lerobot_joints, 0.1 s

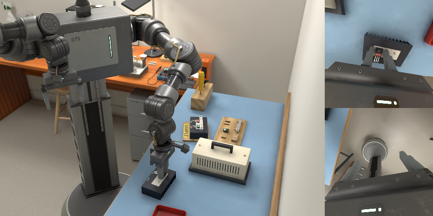R joints 118 29 -86 142 -80 28 -153, 346 -173 308, 0 0 -100, 0 -100 0, 110. L joints 91 6 -118 70 -63 10 14, 590 105 51, 0 0 -100, 61 -79 0, 27. Torso joints 806. Base. Camera 1478 -300 941, -77 36 -52, 42 91 -1
{"right_j1.pos": 117.5, "right_j2.pos": 28.7, "right_j3.pos": -85.9, "right_j4.pos": 142.4, "right_j5.pos": -80.2, "right_j6.pos": 28.1, "right_j7.pos": -153.0, "right_grip.pos": 100, "left_j1.pos": 90.8, "left_j2.pos": 5.8, "left_j3.pos": -118.2, "left_j4.pos": 70.1, "left_j5.pos": -63.5, "left_j6.pos": 9.8, "left_j7.pos": 13.8, "left_grip.pos": 25, "t1.pos": 806.5, "forward.pos": 0.0, "left.pos": 0.0, "turn_left.pos": 0.0}

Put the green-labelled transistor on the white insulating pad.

{"right_j1.pos": 117.6, "right_j2.pos": 28.7, "right_j3.pos": -85.9, "right_j4.pos": 142.5, "right_j5.pos": -80.2, "right_j6.pos": 28.1, "right_j7.pos": -152.8, "right_grip.pos": 100, "left_j1.pos": 92.7, "left_j2.pos": 6.6, "left_j3.pos": -117.1, "left_j4.pos": 72.3, "left_j5.pos": -65.0, "left_j6.pos": 10.3, "left_j7.pos": 14.8, "left_grip.pos": 25, "t1.pos": 806.5, "forward.pos": 0.1, "left.pos": 0.0, "turn_left.pos": 0.0}
